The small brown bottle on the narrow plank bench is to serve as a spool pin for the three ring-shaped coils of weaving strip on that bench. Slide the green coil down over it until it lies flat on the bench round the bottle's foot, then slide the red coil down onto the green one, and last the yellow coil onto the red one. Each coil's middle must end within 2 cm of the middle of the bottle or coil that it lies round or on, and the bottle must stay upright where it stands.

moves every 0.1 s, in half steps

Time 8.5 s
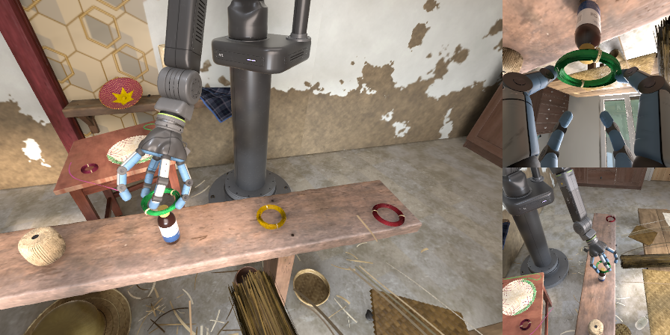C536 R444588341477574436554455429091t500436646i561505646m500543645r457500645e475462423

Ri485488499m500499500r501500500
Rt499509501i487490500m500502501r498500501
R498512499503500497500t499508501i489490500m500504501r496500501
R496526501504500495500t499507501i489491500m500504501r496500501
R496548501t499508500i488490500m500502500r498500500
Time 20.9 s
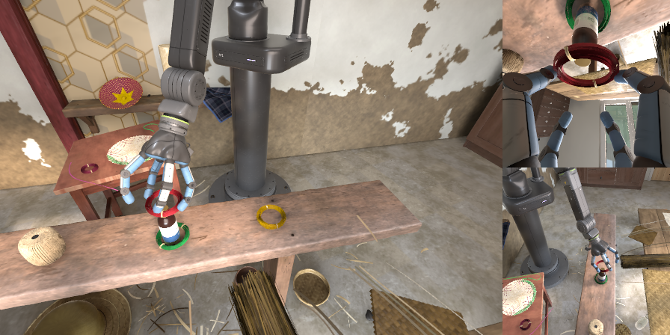C536 R445589340476576440554460426093t500436646i560504646m500545646r455500646e479463422

Rt499509500
Ri488490500m500501500
R497500501m500501500
hold
R500502500t499510500i486489499m500499500r501500500
R500516500499500497500m500498500
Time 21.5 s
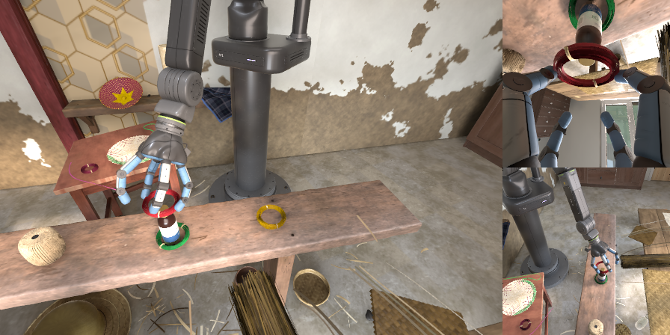C536 R444589340475576440554460426094t500436646i560504646m500546646r454500646e478463422

R497534501500500494500t499510500r502500500
R497560501r501500500e462546493
R498578499t499509501i487490500m500501500e469564487
R500594500i488490500m500502500r498500501e479580482
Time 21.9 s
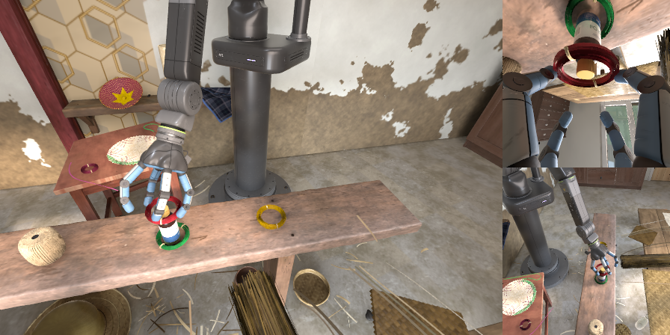C536 R444597340477577440553458426092t500436646i560504646m500544646r455500646e473469421

R500598500t499508501i489490500m500503500r497500501e487586483
R499592502t499508500e492582487
R499582502t499510500i486490499m500499500r501500499e495574490
R501566503m500498500r503500499
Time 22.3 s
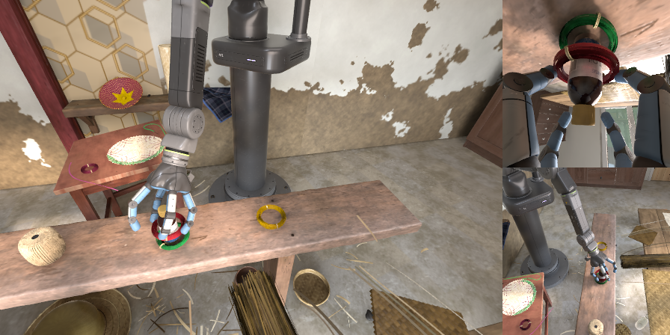C536 R444611340478577440553458426095t500436646i560504646m500547646r453500647e472482419

R500550500t499510500i486489499
R500530500t499510500m500498500
Rt499510500m500499500
Rt499510500i487489499r499500500
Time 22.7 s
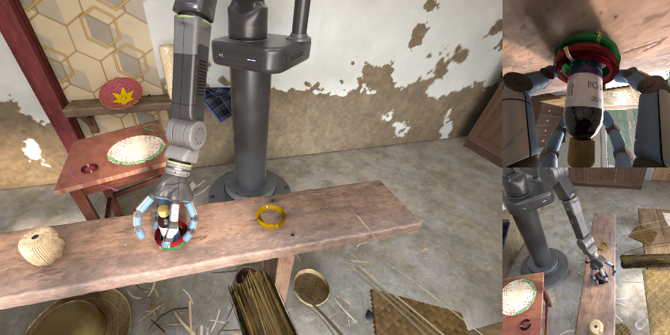C536 R444617340478577440553458426092t500436646i560504646m500545646r456500646e472488418

Rt499509500i488490499m500501500r498500500
Rt499508500i489490500m500502500r497500500
Rt499508500m500503500
Rt500506500i492493500m500502500
Rt500502500i497498500m500499500r501500500
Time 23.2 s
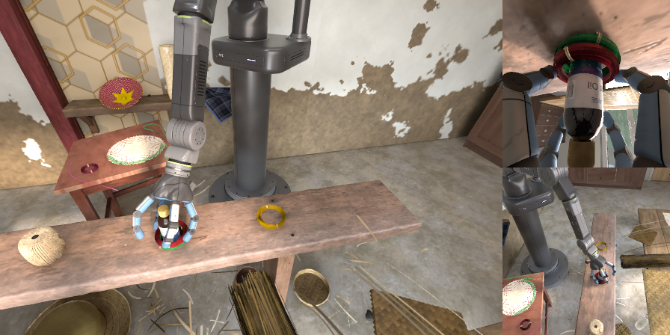C536 R444618340478577440553458426095t500436646i560505646m500547646r453500646e472488418

R500498500t500499500i501500500m500499500r501500500
R500496500t500499500m500499500r499500500
R500494500t500498500i502499500m500502500
R500492500t500498500i502499500m500503500r497500500
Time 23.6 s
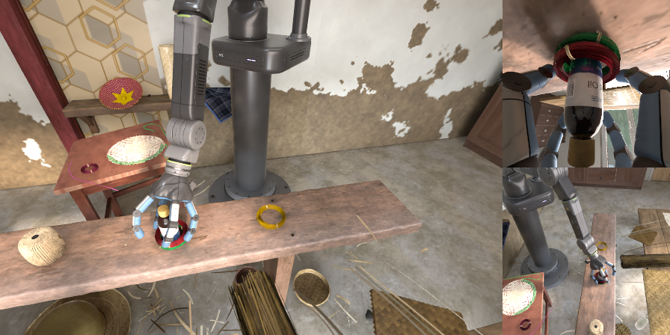C536 R444617340478577440553458426097t500433646i562505646m500546646r453500646e472488418

R502488501t500495500i506498500m500508500r493500500
R504468508t500491500i511496500m500518500r482500500
R513448517t500489500i515496500m500525500r476500501
R535430534t500486500i516497500m500526500r474500500
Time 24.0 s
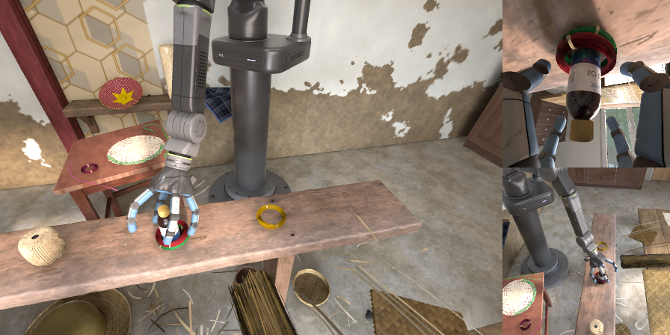C536 R445612342478577440553458426128t500423646i575501647m500567647r433500647e472483418

R561424549500498500500i512498500m500519500r481500500
R588430557500492500500t500496500i505499500
R607444557501484498500t500502500i499500500
R621460554499476497500t500504500i498500500
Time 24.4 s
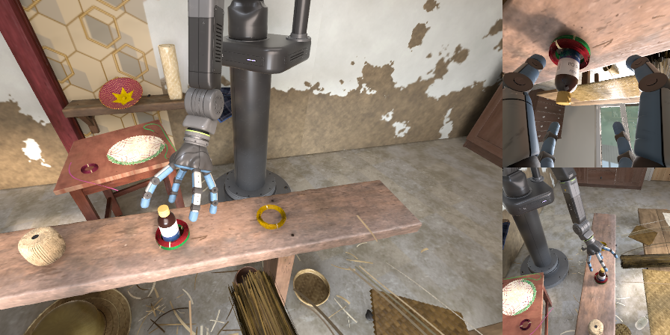C536 R459601350481577439556458429148t500417646i582500647m500581647r419500646e478469420

R629474548499472497500
R635486544499466496500t500501500
R634494541499464496500
R635504538499464496500
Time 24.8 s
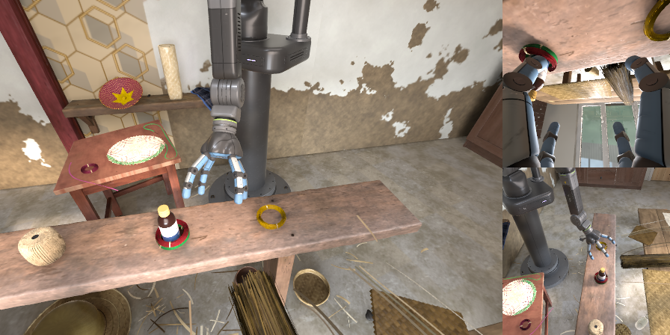C536 R480599357494577436567456440146t500419646i581500646m500581647r419500646e483462422

R636514536499464496500
R635524531499466497500
R629534531501470498500
R614544526501478498500e541538485
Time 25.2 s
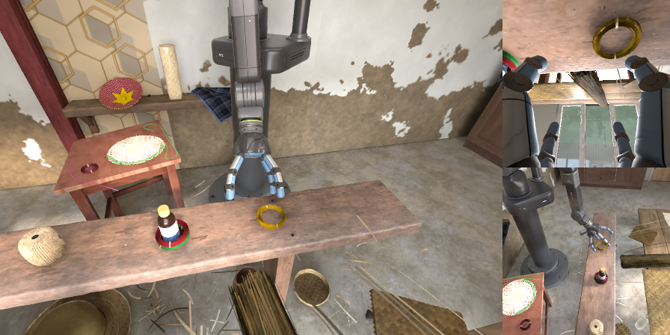C536 R502603362506577436576455453146t500419646i581500646m500581647r419500646e490464420

R594550521501486498500
R565550515
R543546509
R520532505
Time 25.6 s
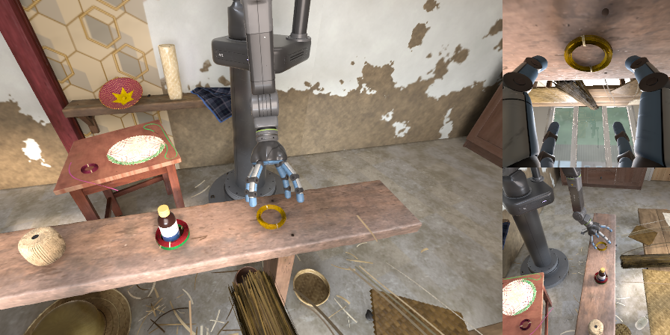C536 R512610364509577437578455457146t500419646i581500646m500581647r419500646e495471418

R510518501500498500500
hold
hold
hold
R501512485t500503500i497500500m500497500r503500500
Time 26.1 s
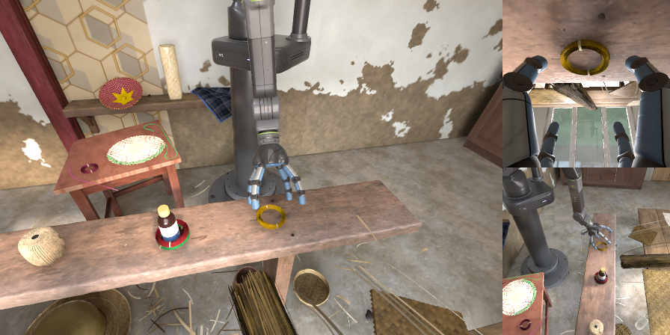C536 R513612365510577437578455457146t500419646i581500646m500581647r419500646e496473418

R502522471t500502501i497500501m500497501r503500501
R503532463t500506502i491500502m500492502r509500502
R504534465t500501500i499500500m500499500r501500500
R503534473t500502501i495500501m500496501r505500501
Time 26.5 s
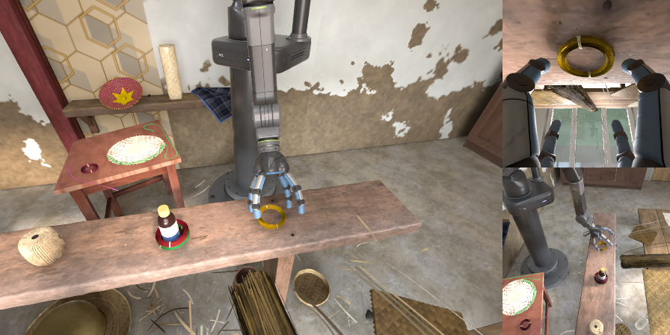C536 R513616360510577437578455457136t500424648i575500648m500576648r425500648e497478417

R502528482t500498499i501500499m500502499r499500499
R501518490t500500499i499500500m500499500r501500500
R501510496t500505501i494500501m500493501r507500501
Rt500501500i500500499m500501500r500500499
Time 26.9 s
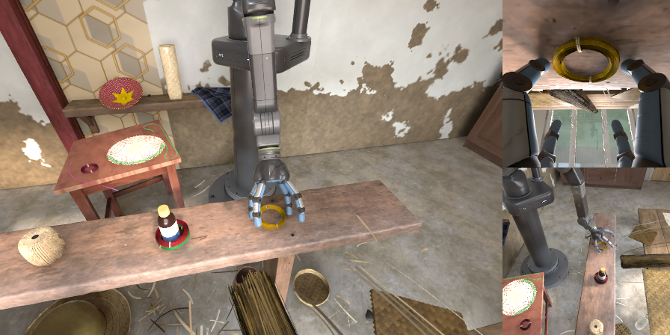C536 R514619358510577437578455457135t500424647i574500648m500575648r426500648e497482416

Ri502500499m500502499r497500499
Rt500498499r495500499
Rt500498499
Rt500502499i498500500m500499499r503500500
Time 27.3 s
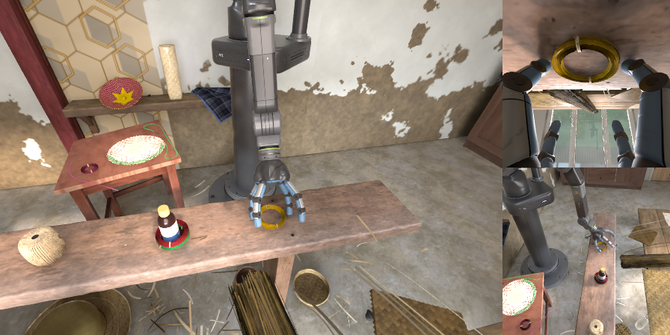C536 R514619357510577437578455457136t500425647i575500647m500576647r424500647e497482416

R500504500t500508500i492500500m500493500r509500500
R500506500t500513500i488500500m500489500r511500500
R500508500i488500500m500488500r511500500
R500508500i488500500m500489500r511500500
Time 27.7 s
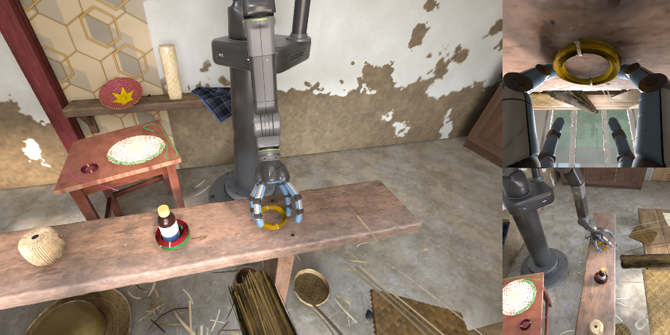C536 R514620358510577437578455457114t500435647i566502646m500565647r436500647e497483416

Rt500492500i502499500m500488500r511500500
Rt500495500i496497500m500498500r502500500
Rt500500501i492497501m500496501r504500501
Rt500506501i485498500m500492500r508500500
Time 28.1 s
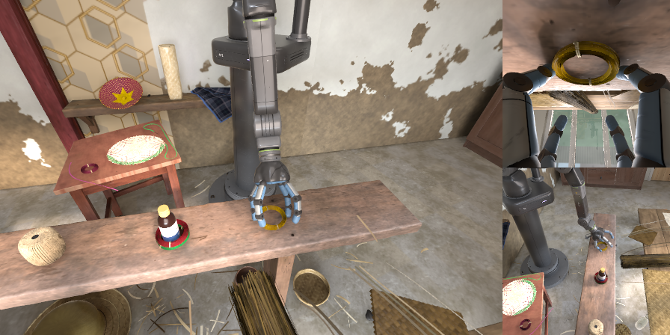C536 R514620357509577437578455457109t500434647i563502647m500558647r443500647e497483416

hold
Rt500512499i482496499m500487498r513500498
Rt500513499i483494499m500489498r511500498
Ri484492499m500492499
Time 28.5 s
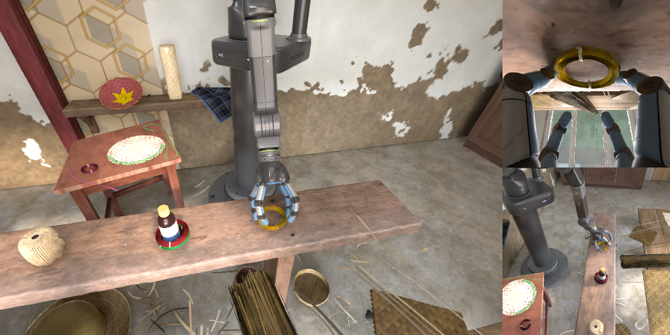C536 R514621358509577437578455457092t500437647i558507646m500544645r456500645e497483416

Ri485489499
Rt500510500i486487499m500500501r500500501
R496490499t500507500i490489500m500505501r495500501
R490470499t500505500i492490500m500507501r493500501
R473446492500502500500t500504500i494491500m500507500r493500500
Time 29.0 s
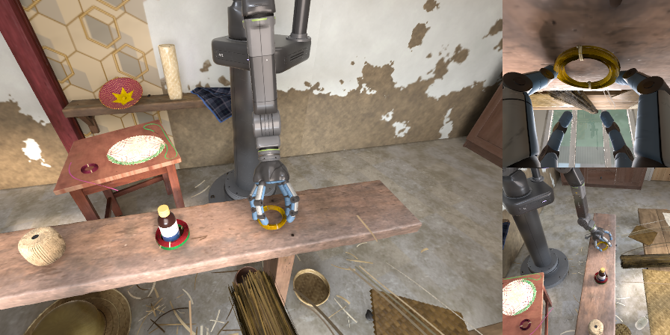C536 R513619357510577437578455457094t500436646i559506646m500546646r455500646e497482416

R447428488500506500500t500507500i492491500m500503500r497500500
R422418481500512500500t500512500i486490499m500496499r504500499
R404416478502518501500t500513500i484490499m500493499r507500499
R392418474503524503500i484489499m500493499
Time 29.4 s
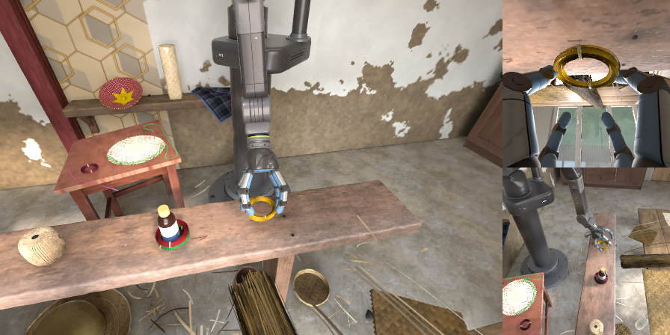C536 R503608355506577436576455453094t500436646i560505646m500546646r455500645e491471418

R387422472503528503500
R381428470503530503500t500511500i486489499m500499500r501500500
R378434472503532503500t499509501i488490500m500503501r497500501
R375442470503534503500t499507501i490491500m500506501r495500501
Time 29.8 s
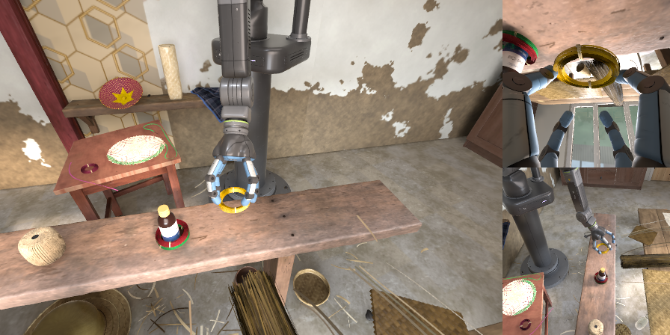C536 R484596351495578438568457441091t500436646i560505646m500543646r457500645e487461422

R375448468503532503500t500506501i492492500m500507501r493500501
R371458469503530503500t500507500i490492500m500504500r496500500
R369466468503528503500t500512500i486490499m500497499r503500499
R377480471503522503500t499513500i484490499m500494499r506500499
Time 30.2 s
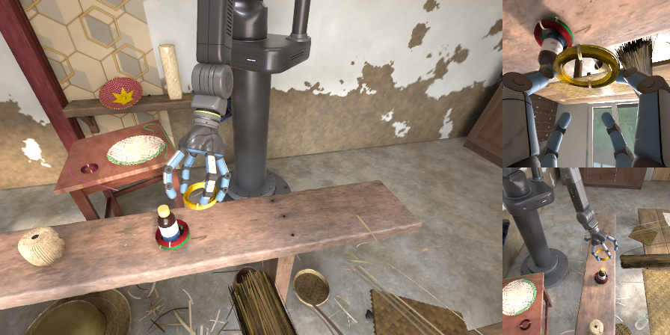C536 R464589346484579441558459429097t500436646i560505646m500548646r453500646e484458424

R387490472501518503500
R404500478i484489499
R426508482t499511500i485489499
R449508488t499510500i487490499m500501500r499500500
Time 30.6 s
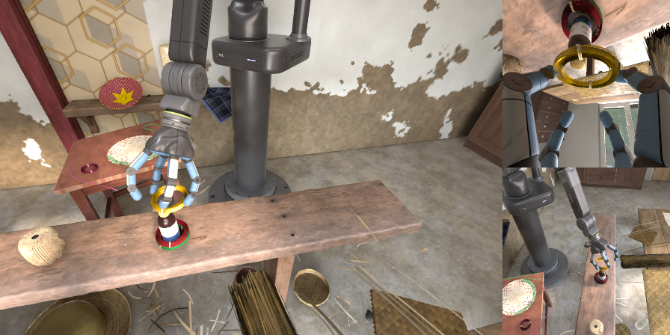C536 R447588342478579443553460425091t500436646i560505646m500543645r458500645e477461423

Rt499508501i489491500m500504501r497500501
Ri490491500m500505501r495500501
Rt500507501i491492500m500505501r495500501
Rt499510500i488490500m500499500r500500499
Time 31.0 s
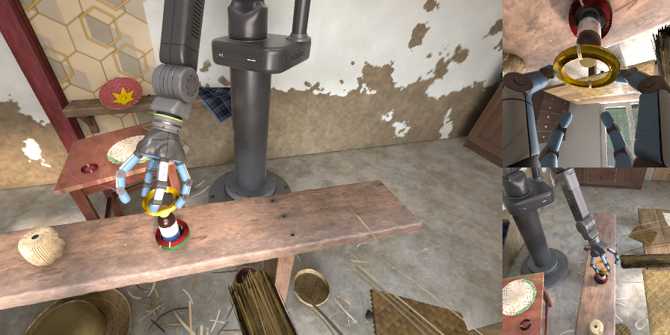C536 R444589341478579443553460425096t500435647i560505646m500547646r454500646e474462423

Rt499512500i485490499m500495499r504500499
R500500500i484489499r505500499
R501508498
R499520496501500498500i485489499
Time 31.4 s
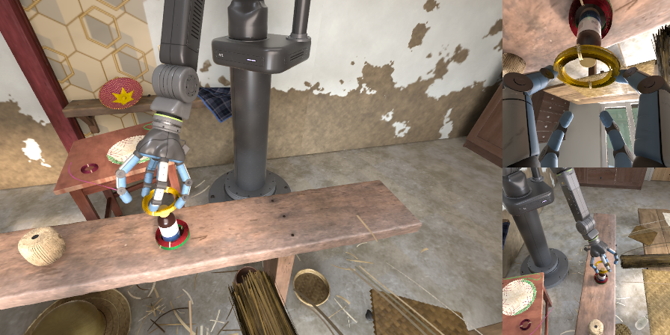C536 R444589341478579443553460425091t500436647i560505646m500543646r457500645e474462423

R499540496t499510500i486489499m500501500r499500500
R501560496t499509500i488490500m500503501r497500501
R501578498t499508500i489491500m500504501r496500501
R500586500i490491500m500504501r496500501
